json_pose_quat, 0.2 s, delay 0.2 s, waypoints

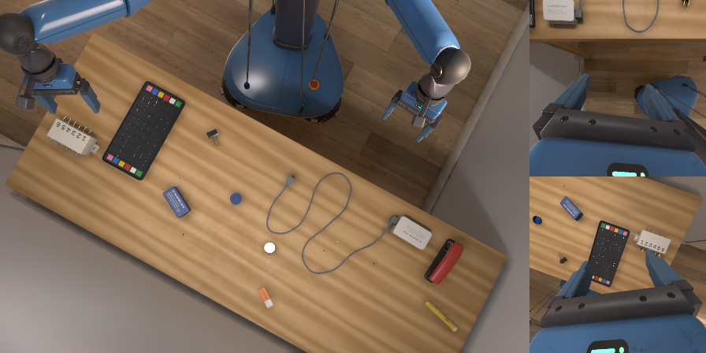R 512 -476 1086, 36 8 -93, 20 -98 0, 94. L 381 343 996, 38 -2 -93, -43 -89 -16, 94. Base. Camera 638 15 1960, -5 -1 -100, -19 98 0
{"right": {"position": [0.512, -0.476, 1.086], "rotation": [0.021, -0.977, -0.099, -0.189], "gripper": 0.094}, "left": {"position": [0.381, 0.343, 0.996], "rotation": [0.037, -0.953, 0.233, -0.188], "gripper": 0.094}, "base": [0.000, 0.000, 0.000]}

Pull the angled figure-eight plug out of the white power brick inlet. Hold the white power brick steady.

{"right": {"position": [0.515, -0.474, 1.086], "rotation": [0.019, -0.977, -0.099, -0.187]}, "left": {"position": [0.383, 0.345, 0.995], "rotation": [0.036, -0.954, 0.233, -0.187]}, "base": [0.071, 0.081, 0.018]}
